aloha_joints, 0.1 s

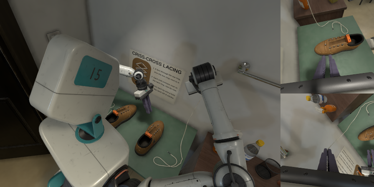R joints 133 39 -90 89 -89 88 -2, 562 -191 471, 68 4 -73, -59 61 -52, 4. L joints 109 33 -110 90 -55 59 142, 505 49 157, 1 -47 -88, -100 -9 4, 13. Torso joints 300. Base. Camera -52 -315 924, 56 46 -68, 70 -71 9
[1.900, 0.582, -1.915, 1.570, -0.960, 1.036, 2.476, 0.10, 2.320, 0.679, -1.563, 1.560, -1.547, 1.542, -0.031, 0.03, 0.300, 0.000, 0.000, 0.000]

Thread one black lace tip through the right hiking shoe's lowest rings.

[1.900, 0.582, -1.915, 1.571, -0.960, 1.034, 2.476, 0.10, 2.277, 0.651, -1.620, 1.587, -1.516, 1.534, 0.161, 0.00, 0.300, 0.000, 0.000, 0.000]
